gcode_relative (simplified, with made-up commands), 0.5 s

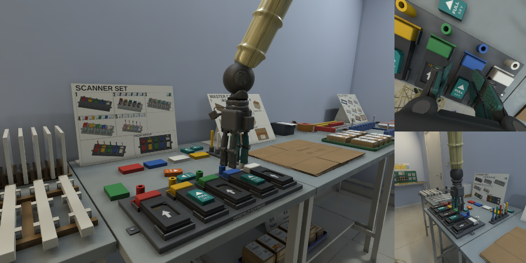R 581 -205 92, 0 0 -100, 5 -100 0, 48. Base. Camera 187 332 297, 71 -68 -19, -69 -72 2

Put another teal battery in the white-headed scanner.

G91 G1 X89.7 Y-47.5 Z0.0 A0.1 B0.3 C20.0 S48.4
